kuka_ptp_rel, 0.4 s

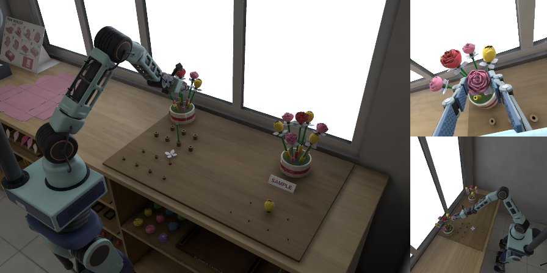R joints 21 39 24 106 -21 -17 12, 737 44 263, 80 23 -55, 13 -97 -20, 45. Torso joints 433. Base. Camera -507 -971 1152, 65 47 -60, 56 -83 -3

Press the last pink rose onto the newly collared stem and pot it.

PTP_REL {A1 -0.98, A2 1.24, A3 -0.88, A4 -0.54, A5 0.54, A6 -0.84, A7 -0.51}
GRIP(39.3)
